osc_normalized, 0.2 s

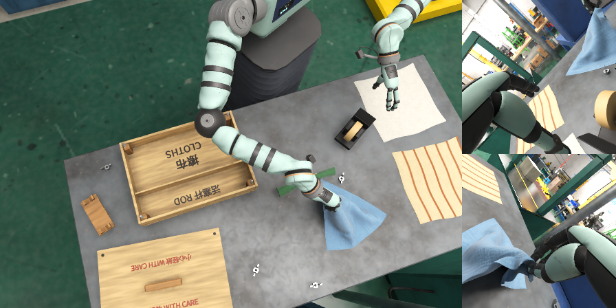R 611 -341 1008, 22 6 -97, 94 27 23, 0, tips 13 37 104, 18 49 104, 3 39 104. L 485 34 1062, 24 -11 -96, -87 41 -27, 81, tips 13 10 103, 18 -88 105, 4 -90 106. Base. Camera 538 -700 2091, -22 21 -95, 67 74 1

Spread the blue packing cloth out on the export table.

[-0.057, -0.088, 0.131, 0.013, -0.075, -0.036, 1.00, 0.000, 0.000, 0.000, 0.000, 0.000, 0.000, 0.000, 0.000, 0.000, 0.000, 0.000, 0.000, 0.000, 0.000, 0.000, -1.00, 0.000, 0.000, 0.000, 0.000, 0.000, 0.000, 0.000, 0.000, 0.000, 0.000, 0.000, 0.000]
